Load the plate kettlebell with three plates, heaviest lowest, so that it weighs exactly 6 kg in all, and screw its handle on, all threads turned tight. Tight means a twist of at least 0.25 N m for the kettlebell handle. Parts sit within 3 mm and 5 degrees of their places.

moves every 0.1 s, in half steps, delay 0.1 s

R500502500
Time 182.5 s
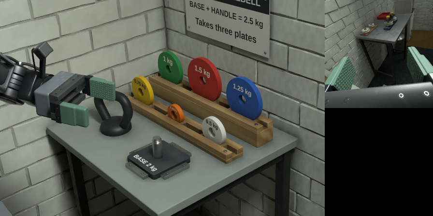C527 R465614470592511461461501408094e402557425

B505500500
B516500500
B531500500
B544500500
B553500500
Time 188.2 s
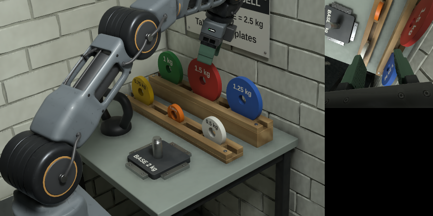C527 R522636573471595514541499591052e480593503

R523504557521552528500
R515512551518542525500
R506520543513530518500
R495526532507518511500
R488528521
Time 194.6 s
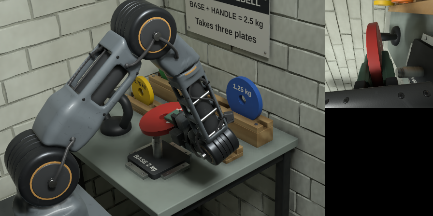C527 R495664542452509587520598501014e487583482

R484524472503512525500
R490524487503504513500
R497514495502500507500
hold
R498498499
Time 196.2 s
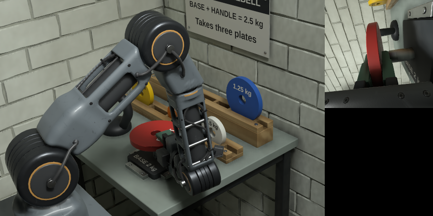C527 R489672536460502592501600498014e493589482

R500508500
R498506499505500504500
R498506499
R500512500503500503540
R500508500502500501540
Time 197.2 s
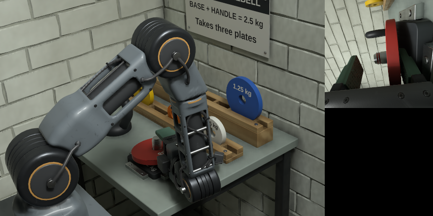C527 R489676536460501592501600499064e495593484

hold
R505498484
R514498467
R519498454
R522498451
R521496452
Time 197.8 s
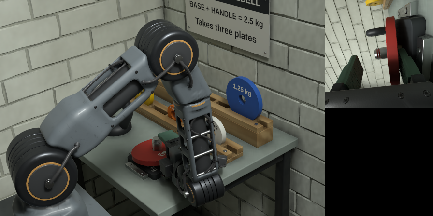C527 R491676531460501592500600499064e497594480

R521492458501500498488
R524482468501496493500
R528474484501492486500
R535472510501484473500
R546470529501476460500
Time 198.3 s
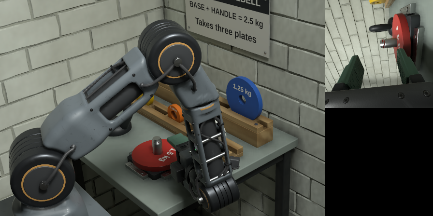C527 R498672522457502590506600501056e498590472

R555466540503470448500
R562460545502468443500
R566458546504468441500
R566460546504466441500
R569460545504466441500
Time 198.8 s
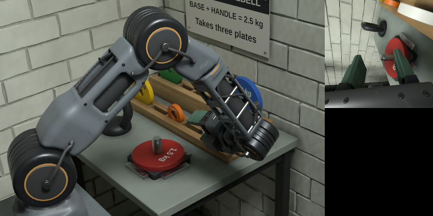C527 R513662533440526576551585511052e492585476

R569460545504468441500
R567460544504468441500
R569460545504466441500
R572460545504466441500
R572462545505468443500
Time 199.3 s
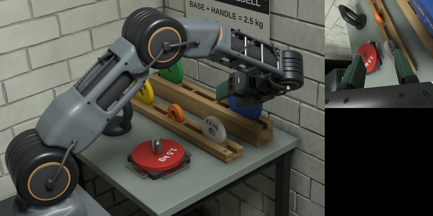C527 R533650545442558557581545537052e492588482

R566464543504472447500
R557470538502474453500
R540486533503480464500
R521504528503488477500
R504518524502494488500
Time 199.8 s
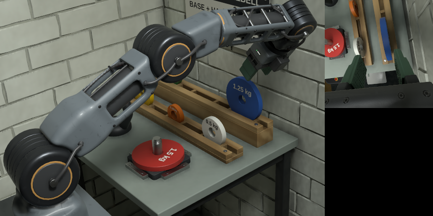C527 R549641556461580545580505560052e496599490

R492528519
R493522512
R497508503500500500500
hold
hold
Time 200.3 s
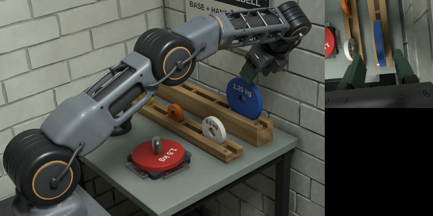C527 R549645560464582545578500562052e495602493

R496514505
R491526511
R487536516
R488542518
R486546520
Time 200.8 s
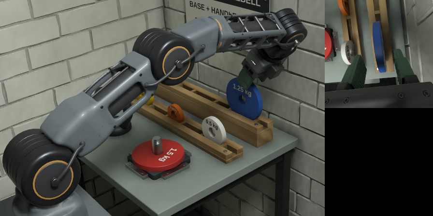C527 R547651563464582545578500562052e495602494

R486544520500500500484
R489536514
R491528511
R495514506
hold
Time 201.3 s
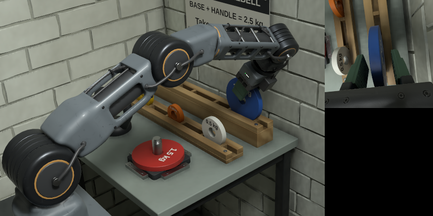C527 R544660567464582545578500562039e494604496

hold
R501502498500500500464
hold
hold
hold
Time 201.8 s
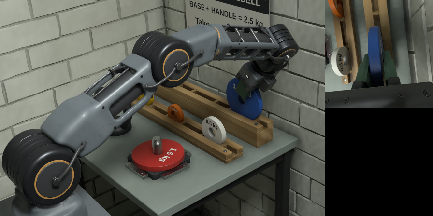C527 R544660567464582545578500562015e494604497

hold
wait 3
R501484498
R504464495
R513440484
R518430471503500500500
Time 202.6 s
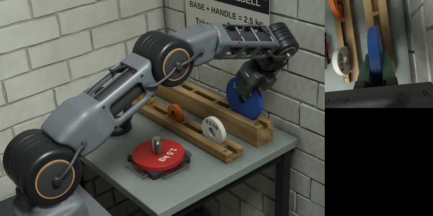C527 R544658567464582544578501562014e494604496

R511438468502504507500
R493452474500508516500
R470468476500516526500
R454482478500520536500
R446488474499522540500
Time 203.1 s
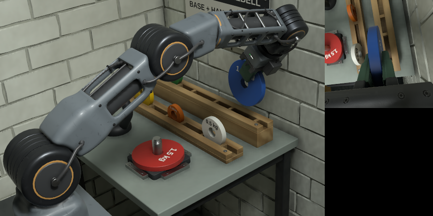C527 R545645561460579546581507558014e493597491

R446492474499524540500
R446496474497524542500
R446500474499522543500
R448504476499522543500
R449506474497524542500
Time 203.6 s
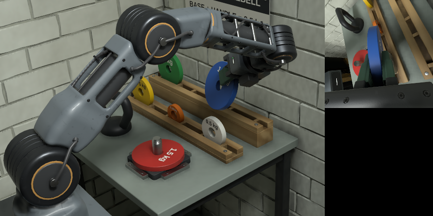C527 R528644554443560557582543537014e488586485

R449512474499524543500
R449516474499522543500
R450520475499522543500
R450522475499522543500
R449526474498522544500
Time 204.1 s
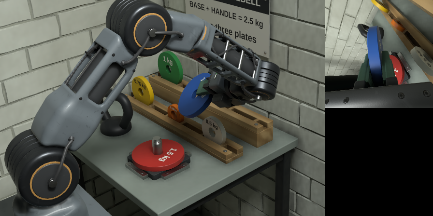C527 R514649548439538569566573519014e485580481

R450528475499522543500
R450530475499522543500
R450534475499522543500
R452536477499522543500
R453536475499522543500
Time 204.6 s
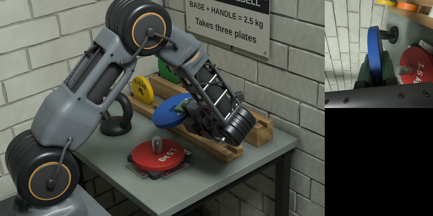C527 R501657541446516582535594504014e485580479

R455538476500522541500
R459536480501520537500
R473534486501512524500
R486528491503504513500
R495516496
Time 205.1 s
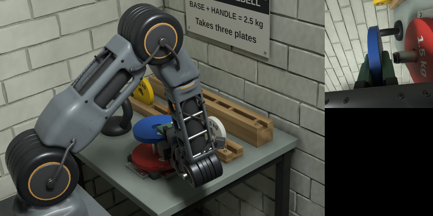C527 R490668536460502592503600499014e491586481

R498506499
hold
hold
hold
hold
R497500500
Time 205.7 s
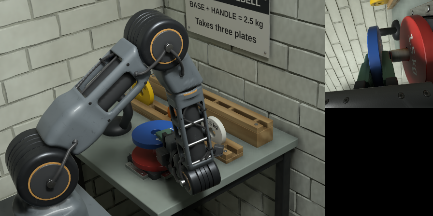C527 R489671535460501592501600499014e492588482

R497504500
R497506500
R500508500
R500508500
R498508499
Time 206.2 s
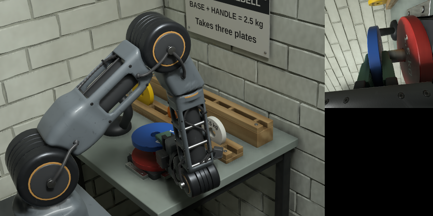C527 R489673536460501592501600499014e493590483

R498508499
R500508497
R498510499503500503520
R498508499
hold
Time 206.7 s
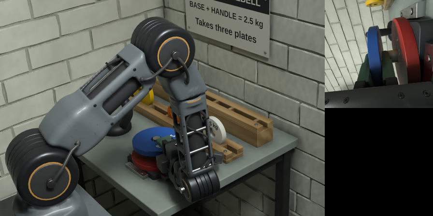C527 R489676536460501592501600499015e495593483

R498502499500500500500
hold
hold
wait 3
R505500484
R514500467
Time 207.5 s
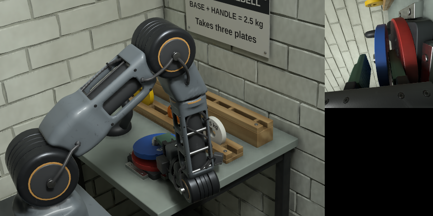C527 R489677536461501592501600499035e495593484

R520498450
R527498442
R522492454
R517484463501498498517
R506470487501496493500
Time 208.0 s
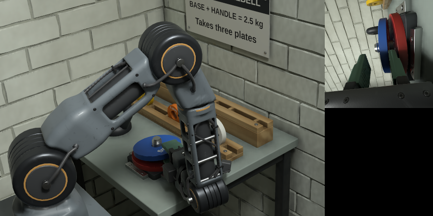C527 R493676525461501592501600499034e499593475

R498462512501492486500
R491450539501484473500
R484444564502478463500
R478452585504474454500
R477462595504470447500
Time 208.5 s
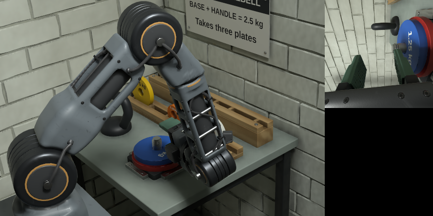C527 R492663531451509587521598502052e488581476

R478472600504468441500
R478480603505466440500
R480488605505466440500
R481494603504468441500
R481496603504468441500
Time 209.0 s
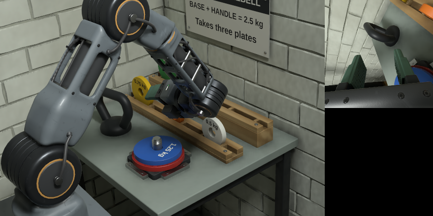C527 R486656559438537569566573520052e474575487

R484498603505466440500
R484500603505466440500
R484500603504468441500
R486498597504472444500
R488496588505474450500
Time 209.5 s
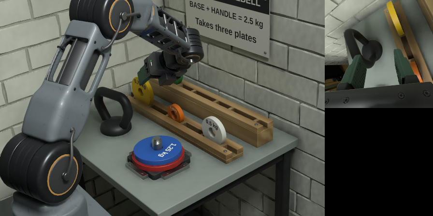C527 R481654588448568552584528547052e466580500

R489504571505480463500
R487518554502486476500
R488528537500494487500
R488528524499498494500
R493520512
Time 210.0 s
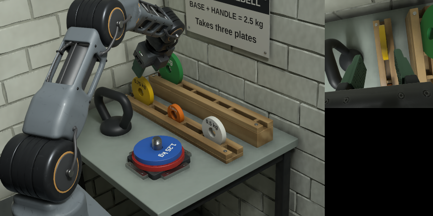C527 R477656606463580546578501562052e462588510

hold
R500504500
hold
hold
R503518505
R507536513
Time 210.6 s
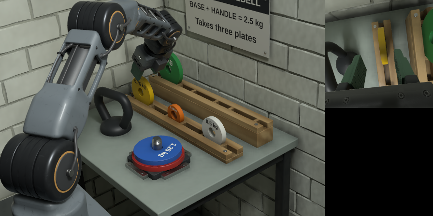C527 R476658607463581546578500562052e462590512

R498548522
R487548526501500498484
R484542523
R486534517
R492518509
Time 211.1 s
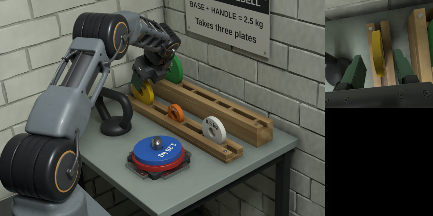C527 R475669613464581546578500562050e462598517

R497506503
hold
R500502500502500501464
hold
R501502498500500500500
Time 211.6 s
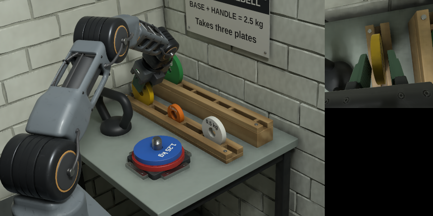C527 R474672614463581547578500562028e462600519

hold
hold
hold
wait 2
R501484498
R505462494
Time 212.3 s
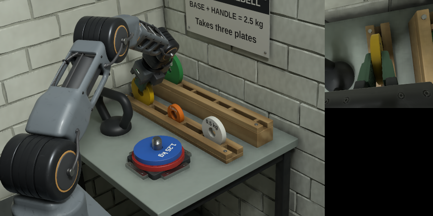C527 R474672614463580547579500562014e462600518

R514438480500500503500
R520432465501504508500
R517432450499512520500
R511434439499518533500
R509438435499522540500
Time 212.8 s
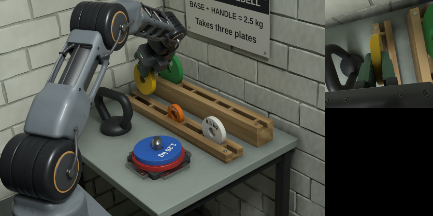C527 R477656605458577548582509557014e463590511

R508442432497524542500
R507450431498524544500
R508458429498524544500
R510466431498524544500
R508474432498524544500
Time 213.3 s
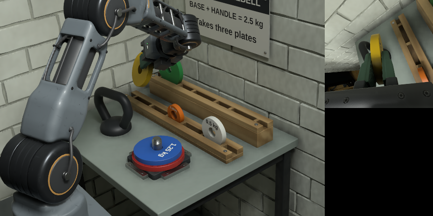C527 R480642586443558558582544537014e465577497

R508484432498524544500
R511494432498524544500
R511504432498522544500
R511514432498522544500
R513524433498524544500
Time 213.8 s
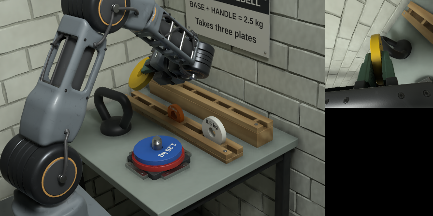C527 R482640568438535571563575518014e466571486

R513532433498524544500
R513542433498524544500
R513552433498524544500
R513558433498522544500
R513564436499522543500
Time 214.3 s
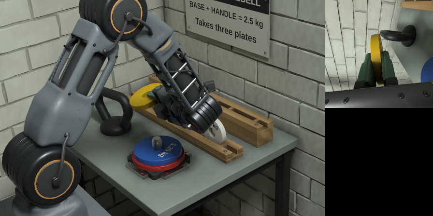C527 R486652549447513584530595504014e474573482

R512568440499522540500
R512566448500518536500
R506554467500510523500
R501540486500504510500
R498522496502502504500
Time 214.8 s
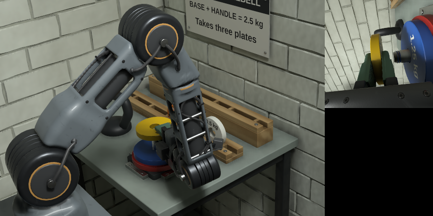C527 R489668536460501592501600500014e490586481

hold
hold
hold
R500502500
R500506497
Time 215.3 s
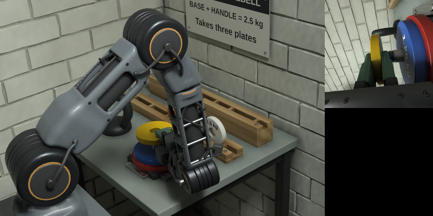C527 R489670536460500592501600500014e492588482

R498510496
R498510496
R500510497
R500510500502500504500
R498512499
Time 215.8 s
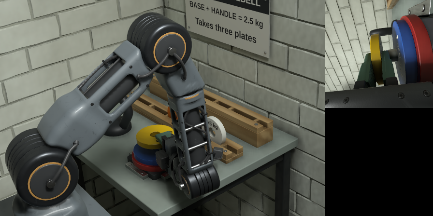C527 R489673535461499592500600501014e494590482

R497514497498498499510
R498500499500500500507
hold
hold
hold
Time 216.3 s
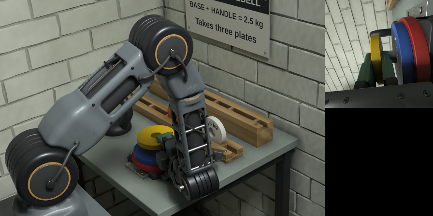C527 R489673535461499592500600501018e494592483

hold
hold
R500500500
R500506500
R500510500
hold
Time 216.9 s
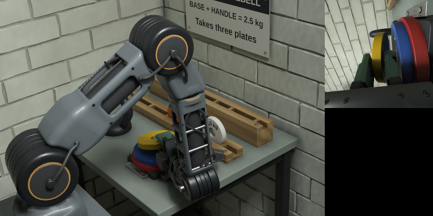C527 R489673535461498592500600502021e495592483

hold
hold
R504502485
R511502470
R516502461
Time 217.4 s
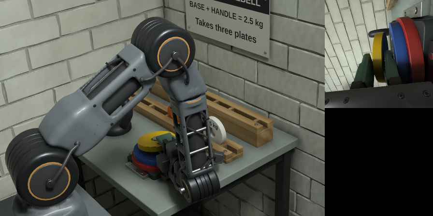C527 R489675535461498592500600501021e495593482

R517498460500500500539
R513486464498498499500
R510472472498496496500
R497460495499490489500
R485448516498484483500
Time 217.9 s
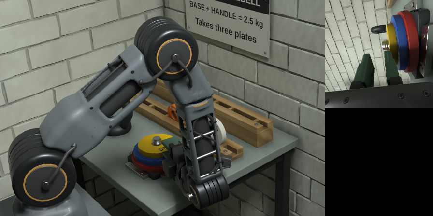C527 R493671525460500592501600501027e496589474

R470438535495474471500
R459434547494466459500
R452444559493458451500
R446458567491452444500
R443472570491448438500
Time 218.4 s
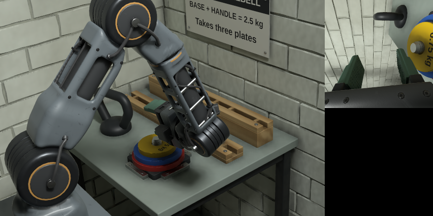C527 R484655535439520577533595501060e477572476

R445482571492446437500
R447490573492446437500
R448498571492448437500
R449502572490446436500
R451504573490446436500
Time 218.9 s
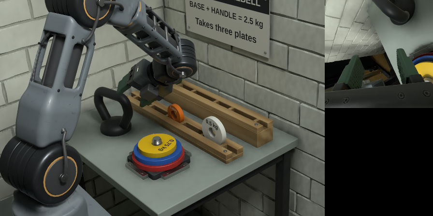C527 R469650555435566539576561523060e459567483

R454504573492448437500
R457502573491448438500
R460500568491452441500
R464498564493456445500
R473498550494464457500
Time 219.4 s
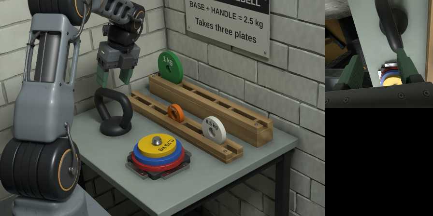C527 R456650576475597506578516561060e448571497

R481504536495474471500
R491516518498486483500
R497526507501494493500
R499522502500498497500
hold
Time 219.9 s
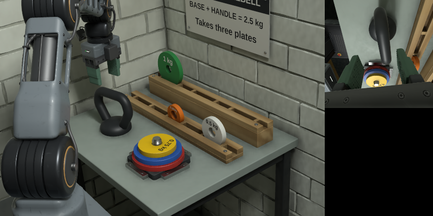C527 R451652584499600500565500576060e442576505

R500502500
hold
hold
hold
R500518500
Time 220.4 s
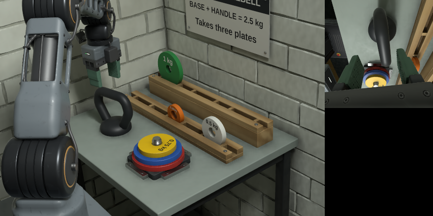C527 R451653585500600500564500576060e442577505

R498536499
R498550499500502500500
R498554499500502500486
R498548499
R498536499
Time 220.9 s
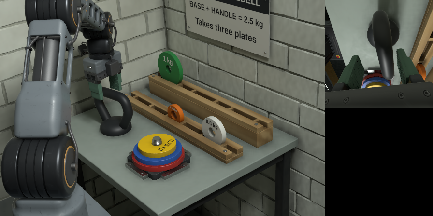C527 R451664584500600500565500576060e442579508

R500520500
hold
hold
R500502497500502500460
R498502499500502500460
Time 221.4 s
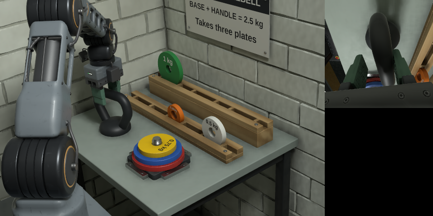C527 R451667585500600500565500576043e442581509

R498502499500500500462
hold
hold
hold
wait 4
R500484500
